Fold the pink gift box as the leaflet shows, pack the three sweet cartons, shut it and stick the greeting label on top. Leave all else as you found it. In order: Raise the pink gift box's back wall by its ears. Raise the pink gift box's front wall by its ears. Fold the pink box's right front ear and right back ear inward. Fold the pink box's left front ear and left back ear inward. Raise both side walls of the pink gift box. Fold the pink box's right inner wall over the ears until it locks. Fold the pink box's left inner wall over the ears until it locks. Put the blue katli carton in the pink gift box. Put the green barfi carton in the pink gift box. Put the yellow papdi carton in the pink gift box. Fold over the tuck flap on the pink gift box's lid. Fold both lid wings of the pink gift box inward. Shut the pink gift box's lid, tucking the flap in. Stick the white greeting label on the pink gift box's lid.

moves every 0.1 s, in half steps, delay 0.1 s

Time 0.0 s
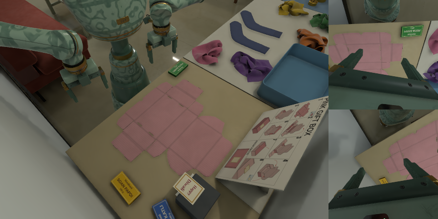C555 R423635369499600500583500556110e355558373 L488639427500600500583500555110e538584480

hold
B499500506
B495501520
B491502538
R500498504 B488503553
B486503561
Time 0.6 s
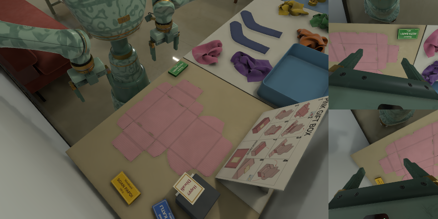C555 R431635371499600500579500562110e360558371 L491639433500600501579500561110e537584488

B485503562
B487502555
L497498501 B491502540
B495501521
hold
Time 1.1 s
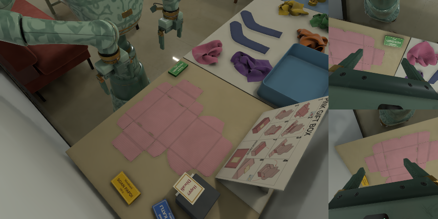C555 R449634381499600500566500575110e381558366 L497639453499600500566500575110e532584516

hold
hold
hold
hold
hold
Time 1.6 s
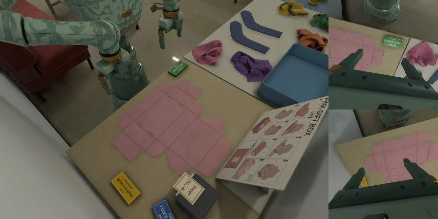C555 R449635381499600500565500576110e382558366 L497639453499600500566500575110e531584518

L502500496498500499500
L504502491496500498500
L507506486493498497500e499500497
L511508476489498495500e500498496
L518508466486498493500e500498496
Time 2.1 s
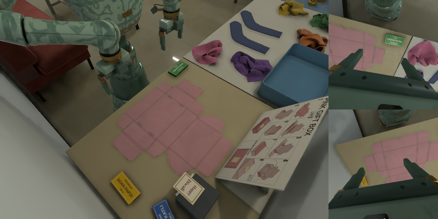C555 R449635381499600500565500576110e382558366 L498640451501600497565502576110e531584517

L522510457482498491500e500500496
L526510450478500490500e498500495
L531510444474502485500e498500495
L537506436470504484500e498500495
L541502427467508480500e499500493
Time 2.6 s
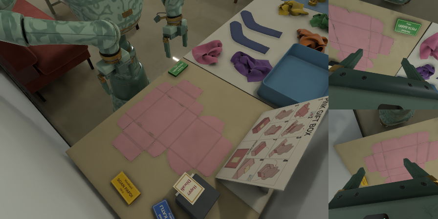C555 R449635381499600500565500576110e382558366 L505643438511597478566510575110e531584516

L544496421465512477500e499500493
L545490418460518472500e498500495
L542482416459524470500e498500495
L538474414459530465500e497500492
L531468415459536461500e497500492
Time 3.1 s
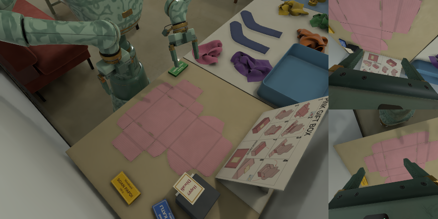C555 R449635381499600500565500576110e382558366 L516641417524580446579516559110e530584513

L521462417460544454500
L505462425463550452500
L489464433469556448500
L474470443473562445500
L459480456479566441500
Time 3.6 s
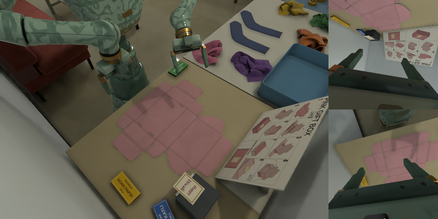C555 R449635381499600500565500576110e382558366 L519632397520548415598491518110e529584510

L447496473484570440500
L440512487491572438500
L439528502496574438500
L440540516501576441500
L447550533507574443500
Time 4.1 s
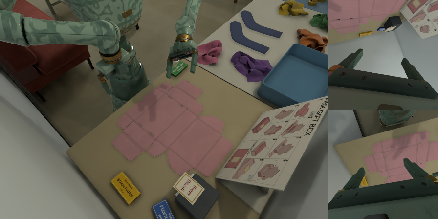C555 R449635381499600500565500576110e382558366 L504635392483537409572441462110e528584507

L462556544513570444500e502488490
L478564556519566445500e502490492
L498572565525562448500e502490492
L514572569526556450500e502490492
L532570573529552452500e502490492
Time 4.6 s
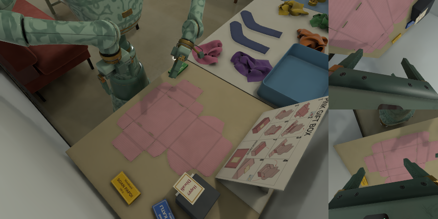C555 R449635381499600500565500576110e382558366 L498651406458564436504431428110e528581505

L546562572531546453500e502490492
L554554572532538455500e502490492
L561544567530532459500e502492492
L564534561530528464500e501492494
L564526557529522467500e501494494
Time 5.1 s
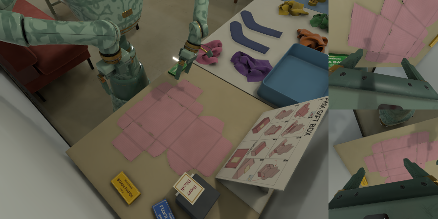C555 R449635381499600500565500576110e382558366 L512666424472591470453460421110e529579503

L557516547525518470500e499494493
L552510540521514474500e500494496
L542506533517510479500e500496496
L533502524514508484500e499496497
L523500517510506489500
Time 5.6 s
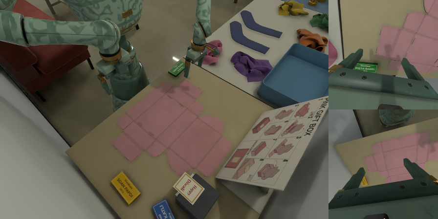C555 R449635381499600500565500576110e382559366 L526670435492599491436488424110e529578502

L514500509
L505500504
hold
hold
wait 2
R505510489500538500500
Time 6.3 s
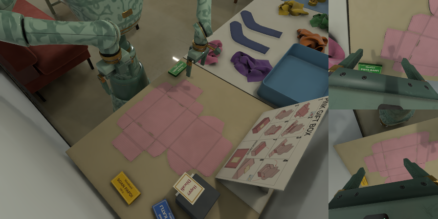C555 R449635381499600500565500576110e382558366 L528670436495600494434493425110e529578502

R510522478500578500496
R515530474500596500500
R515530474500598500495
R513528473501596498500
R513530473499596497496
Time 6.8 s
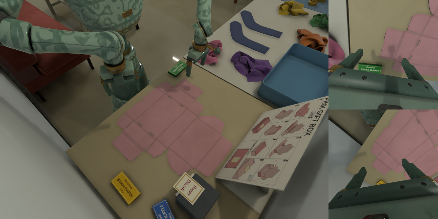C555 R452641375499600501599501515101e384564367 L528670436495600494434493425110e529578502

R513530473498594499500
R515532474500598500496
R515534474502596501500
R513538473503596499497
R513538473503596499500
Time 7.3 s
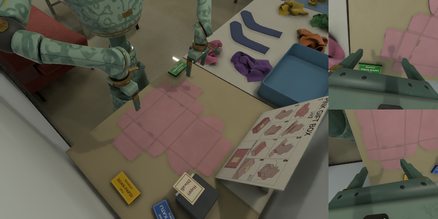C555 R456650368499600502575502434090e387572369 L528670436495600494434493425110e529578502

R513538473502596501497
R515542474502598501500
R515544474503596499500
R513544473504596500500
R513542473504596500495
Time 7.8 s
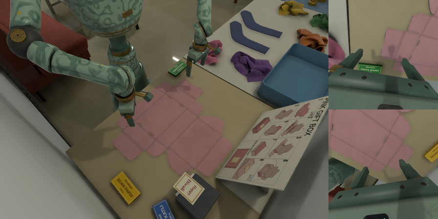C555 R460661361501600504498504400087e392581374 L528670436495600494434493425110e529578502

R513544473504598500500
R514542476503590499500
R509526486500556500500
R502510496500520500500
hold
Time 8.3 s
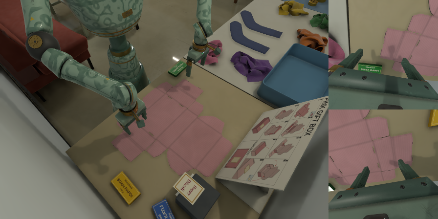C555 R463670355504600505434507425082e399588379 L528670436495600494434493425110e529578502

R500498500498498499497
R500498500498500499497
hold
hold
hold
R500498500e500506504
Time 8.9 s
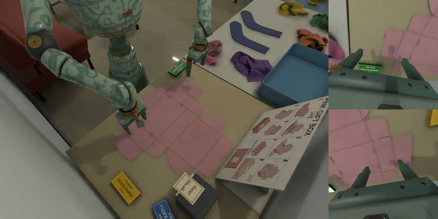C555 R462670355505600505434507425079e398588379 L528670436495600494434493425110e529578502

Re498506504
hold
Re497504496 Le505504503
Re494508493 Le507504503
R499498502 L500498500
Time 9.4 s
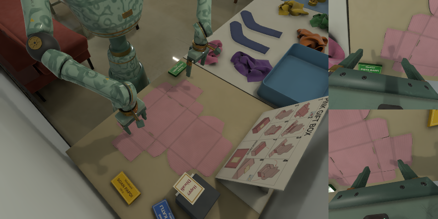C555 R463670355505600505434507425079e398590379 L528670436495600494434493425110e529578502

Re493510492 Le510506502
Re493512492 L500496500e511508505
Re492516489 Le513510506
R501496498e492512489 Le514508504
Re492516489 Le514510504
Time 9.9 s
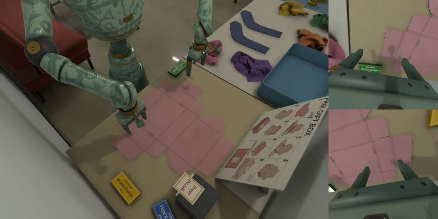C555 R463670355505600505434507425079e396592377 L528670436495600494434493425110e532580503

Re491516487 Le514512504
Re491518487 Le515512505
Re491520487 Le515514505
Re491520487 Le515514505
R500496500e491520487 Le515514505
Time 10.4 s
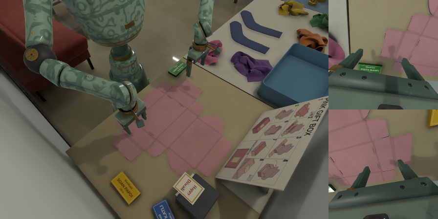C555 R463670355505600505434507425079e393597374 L528670436495600494434493425110e536583505

Re492522485 L498496499e515516505
Re492524485 Le515518505
Re492524485 L500498500e516518503
Re493524486 Le516516503
Re493522486 Le516518503
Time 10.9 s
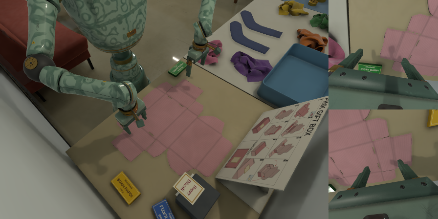C555 R463670355505600505434507425079e391603371 L528669436495600494434493425110e540587506

Re493522486 Le516518503
Re493524486 Le514518502
Re495524487 Le514518502
Re495522487 L498498499e514518502
Re498524486 Le514520502
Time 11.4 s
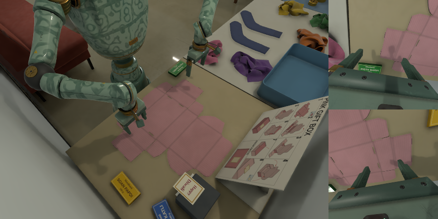C555 R463670355505600505434507425079e389609367 L528669436495600495434493425110e544591507

Re498524486 Le514520502
R500498500e498524486 Le514520502
Re498526486 Le514520502
Re498526486 Le514520502
Re500526487 Le513522500
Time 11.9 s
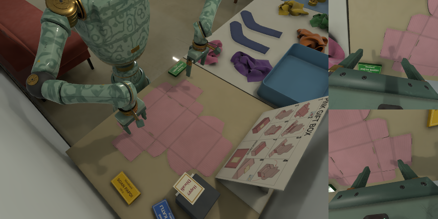C555 R463670355505600505434507425079e389615363 L528669436495600495434493425110e548597508

Re500524487 Le513520500
Re500524487 Le513520500
Re501526487 Le513522500
Re501526487 Le513522500
Re501524487 Le512520499
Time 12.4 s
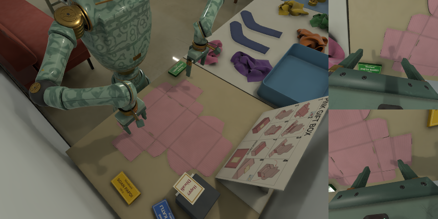C555 R463670355505600505434507425079e389622359 L528669436495600495434493425110e551602508

Re501524487 Le512520499
Re503524488 Le512520499
Re503524488 Le512520499
R499500502500498500500e503522488 Le512520497
Re504522486 Le511520496
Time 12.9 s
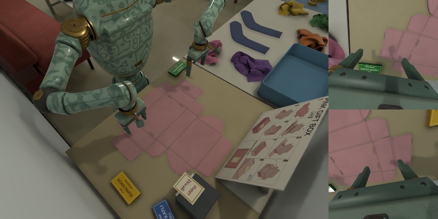C555 R463670355505600505434507425079e389628356 L528669436495600495434493425110e554608508

Re506524487 L497500501e512522497
Re506526487 Le512522497
R500500500e506526487 Le511522496
Re508524488 Le511522496
Re505518489 Le509518495
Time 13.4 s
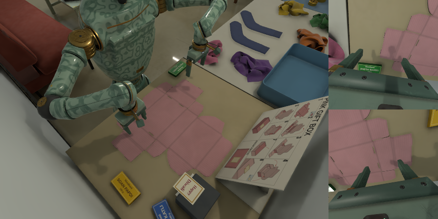C555 R463670355505600505435507425079e390635353 L528669436495600495434493425110e557613507

Re504516491 Le508514497
Re503514493 Le506512496
Re505512494 Le506512496
R497502501e504512495 Le505512498
Re504512495 L500504500e505510498
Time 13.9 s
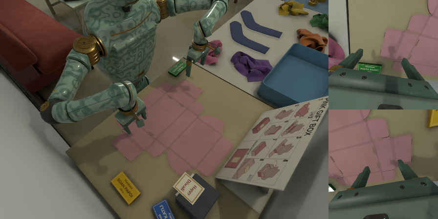C555 R463670355505600505435507425079e392639351 L528669436496600495434493425110e559617506

R500502500 Le504508497
hold
Re502504496 Le503504499
hold
hold
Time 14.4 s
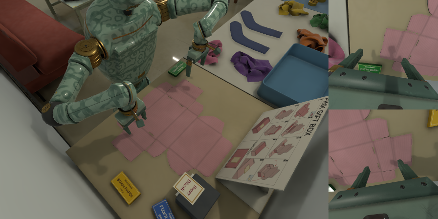C555 R463670355505600505435507425079e393640350 L528670436496600495434493425110e560618506

hold
hold
hold
hold
R522512482 L499510455
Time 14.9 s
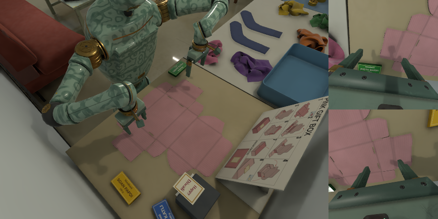C555 R463670355505600505435507425079e393641350 L528670436495600495434493425110e560619506

R542524462 L501520410500500500491
R554532450 L503526386
R554530450 L503526386500500500488
R555528453500502500500 L502520384
R553536454 L503524386498500499491
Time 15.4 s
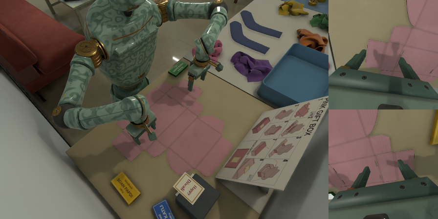C555 R474676345504600506435507425079e402642349 L529675413495600496434494425092e555621487

R534556470 L503554413
R513566486 L502578448496498498496
R501546498 L499560478
L501522494498500499500
hold
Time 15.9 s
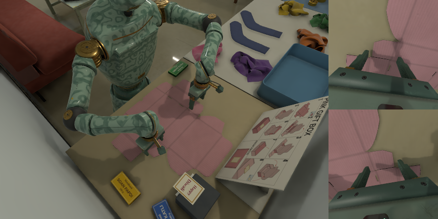C555 R480688339504600506434507425079e408648349 L529688397495600495435493425079e547628471

hold
R500500500 L500500500
hold
R499502502 L499504502
R502520501 L500524500
R503538499 L502544501
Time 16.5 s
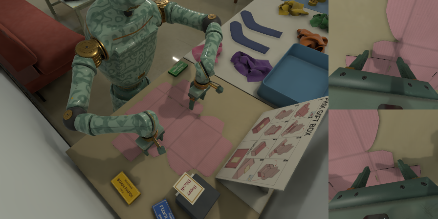C555 R480689340504600505434507425079e408648349 L529688397495600495434493425079e547629471

R503540499 L500546500
R500528500 L500532500
hold
R499508502 L499512502
hold
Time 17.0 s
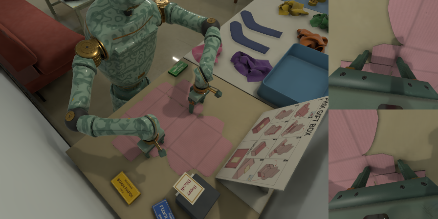C555 R481695339504600505434506425079e408652350 L530695396496600495434494425079e546633470

hold
R502506505 L495508497
R506506511 L492504494
R508506515 L488504488
R511504519 L484504486
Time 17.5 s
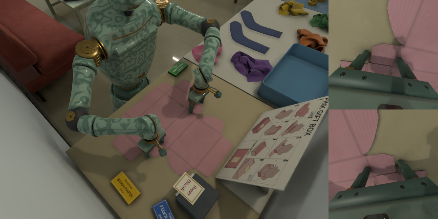C555 R481695340503600504434505425081e409651350 L529695396497600496434495425080e546633469

R511504514
L494502495
R506496507500498500500 L495496496500500500500
R506486507497498501500 L494486495504500497500
R506476510 L492476494
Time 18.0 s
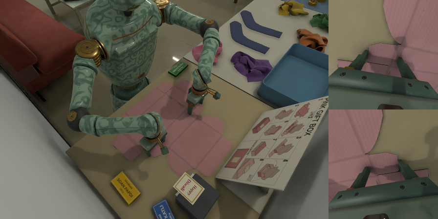C555 R482695341502600503434503425081e410651350 L528695395498600497435497424081e544633467

R507470512501500498500 L488470492
R511460519506500496500 L484460486496500505500
R519450525510498494500 L479448479492500507500
R528442535511498490500e520490500 L470440470487502509500
R529450536512500488500 L469450468486502511500
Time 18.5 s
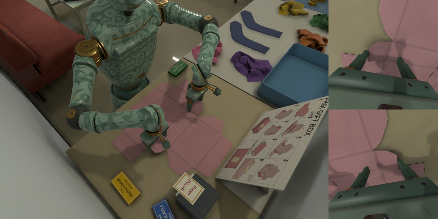C555 R484685344503600504434505425081e412647349 L526685392497600496435495424081e542627465

R507486512519500489500 L489484490487502518500
R484522483526498492500 L514520518489502524500
R474536470533496496500 L527536532490502531500
R478532472537494496493 L526534530490504535492
R480522473539492496500 L526522525490508540500
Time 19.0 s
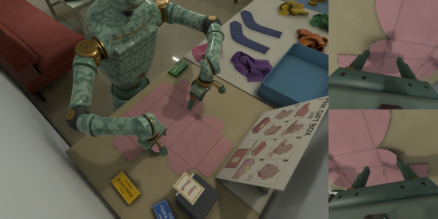C555 R483685342509597524436524427079e411648350 L527685394478597487437476427076e547631471

R481512475539490496493 L523512522493510539493
R488502483523494498500 L517504515495506524500
hold
R497498501500500500500 L498498504
hold
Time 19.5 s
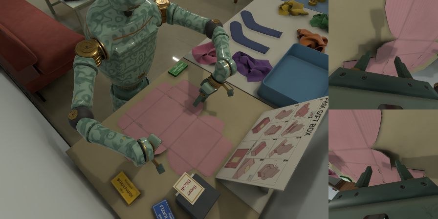C555 R480687338509589545440541431067e413648350 L531687397457589484440459431066e552639478

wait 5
L497498501
hold
hold
hold
R502514501522490504500 L498512499501508522500
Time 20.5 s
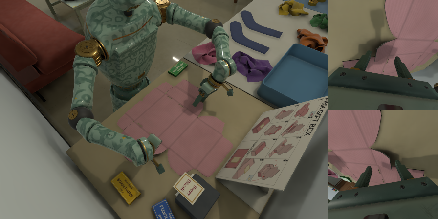C555 R480687338509589545440541431067e413648350 L531687397457589485440459431066e552639479

R508520502539482507491 L494518493501516540492
R522496510533484509500 L490498480505514536500
R526464521515490509489 L481468474508510517490
R517480530500496509500 L470480479508504502500
R510518531494500508472 L469518486507500494473
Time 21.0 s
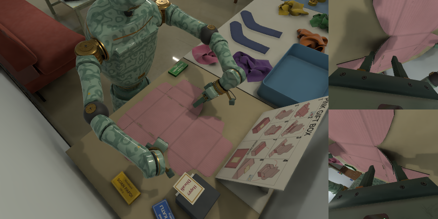C555 R484685340498578563444551435050e429643352 L528685393438578493444449435049e545641469

R506526520 L482526491505500494500
R501510507497500501500 L493510497
hold
R499498502498500499478 L499498502500500500477
hold
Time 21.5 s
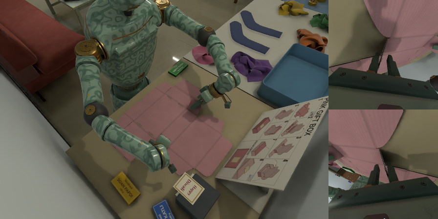C555 R485689344496580560442547433008e428645352 L525689392440580496442453433008e542641465

hold
L497500501
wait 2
R496496505492500479500 L496496505481500489500
R490492506484500459500 L494492508463500476500
R485490508479496446500e388556494 L490490511450504470500
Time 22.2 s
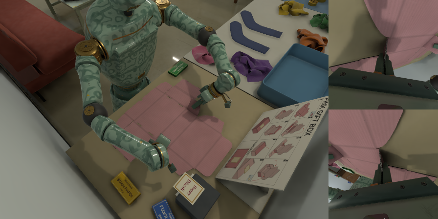C555 R485689344500581558444548432002e424647351 L525689392443582492441452435002e545641468

R484492506481492442500e392556504 L490492511446506470500e550532592
R485494508482488440500 L495494515442512473500
R491496515482484439500 L501496522439516474500
R497500521484480440500 L506498529439520474500
R502502523484476440500 L511500534443524475500
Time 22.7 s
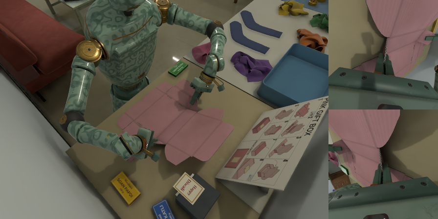C555 R481687345540579546477557421002e397660353 L523687396460580455425443467002e557649492

R504504524485472442500 L514502531446528474500
R505506522484468446500 L514504531448530475500
R506508520483466448500 L514504531448534473500
R509508519480464449500 L516506527452536471500
R515508516476460451500 L523506522455540468500
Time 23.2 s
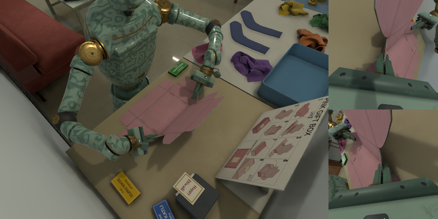C555 R482687351564557551527546415002e386668358 L526687404458557429412454514002e559661515

R527510508475460455500 L533506514460542468500
R537508502471458458500 L541506506463542465500
R539508496469460459500 L542506500465542461500
R542508495464460459500 L543504498467540458500
R543508498461462462500 L543504498470538455500
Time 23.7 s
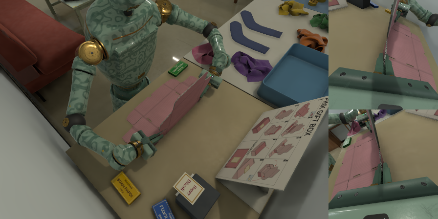C555 R489687353563542565568508428002e395672358 L534687407445541427418492557002e556667519

R545506499458464463500 L545504499472538451500
R545506499454464465500 L545502499474536448500
R544506501452464471500 L541502497478534448500
R544504501450464474500 L539502496484536446500
R544504501447466477500 L537500496487534443500
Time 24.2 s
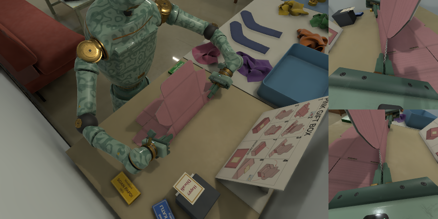C555 R500687353555546570583461460002e411669356 L544687406439546435448539576002e557664512

R543502503443468480500 L537500496488532441500
R544502505442472482500 L537500497489528439500
R542502504442476482500 L533500496491526440500
R541502506440480483500e517492501 L533500496490522438500
R541502506438482482500 L532502497490520436500
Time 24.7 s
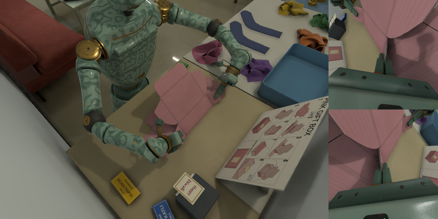C555 R510687354547567558577437510002e421661354 L554687406450567445498562578002e560654505

R532502506453488487500 L522502499494512453500
R516502503477496493500 L512500499496504476500
hold
L504504497
hold
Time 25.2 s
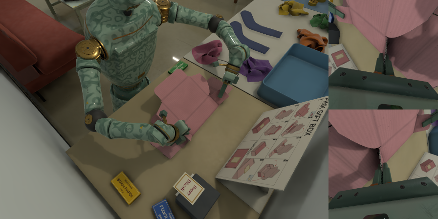C555 R516687355548578541569438537002e423660354 L558687405467578447526562574002e561649506

hold
R503504493520510505500 L506504496500492520500
R505504489545518512500 L511504496504484544500
R506504487556524517500 L512504497508476554500
R502504490555526519500 L510502498511474556500
R502504492553528523500 L508504497511472556500
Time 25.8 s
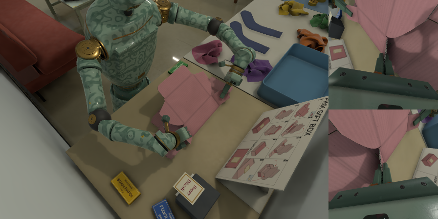C555 R517687353548569555576436514002e427660356 L560687405453569445502563577002e560652503

R502504492551530524500 L507504499512470554500
R501506494551532524500 L505504498516468552500
R501506494550534526500 L505504498518466551500
R500506496548534529500 L504504497521464550500
R500506496545534532500 L504504497524464549500
